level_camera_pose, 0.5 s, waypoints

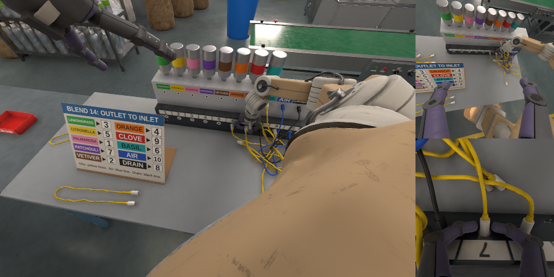R 193 653 564, 3 97 23, -98 -1 18, 22, tips 0 -20 130, 0 19 131. L -133 150 288, 33 82 48, 94 -25 -22, 126, tips 0 75 146, 0 -74 147. Base. Head -45 52. Camera 704, 0 79 61, 100 0 0
R548663391503597523402499518022t500500500i500500500 L467537322533582548594475478126t500500500i500500500 B500500500 E500500

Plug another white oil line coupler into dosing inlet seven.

R543648370503598519401500517020t500501500i500499500
